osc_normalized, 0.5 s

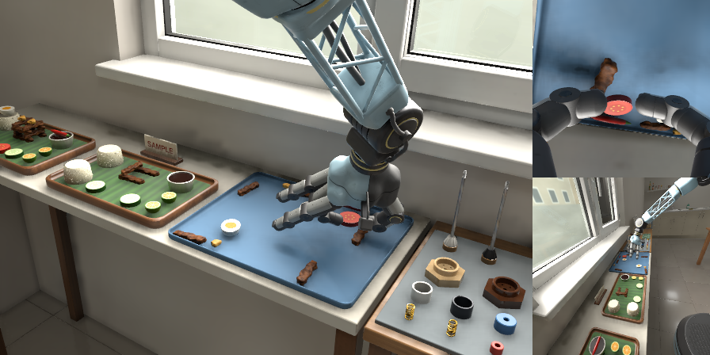R 731 -465 832, 37 21 -90, -34 94 8, 26, tips 0 -26 158, 30 125 157, 0 24 160, -30 125 157. Camera -68 -688 1336, 80 39 -45, 45 -89 2

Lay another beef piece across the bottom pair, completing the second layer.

[0.015, -0.075, 0.009, 0.059, 0.012, -0.519, 0.65, 0.000, -0.006, -0.004, 0.000, 0.000, 0.000, 0.000, 0.000, 0.000, 0.000, 0.000, 0.000]
